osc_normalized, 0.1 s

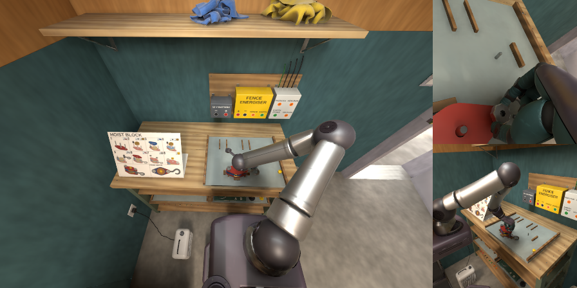R 465 -14 91, 1 1 -100, 69 -73 0, 11, tips 14 29 124, 15 64 125, 7 45 62, -10 43 56, -22 41 51. Base. Camera 19 155 865, 63 2 -78, 3 -100 0

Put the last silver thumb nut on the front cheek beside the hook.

[0.000, 0.000, 0.000, 0.002, -0.003, -0.189, 1.00, 0.000, 0.000, 0.000, 0.000, 0.000, 0.000, 0.000, 0.000, 0.000, 0.000, 0.000, 0.000, 0.000, 0.000, 0.000, 0.000, 0.000, 0.000]
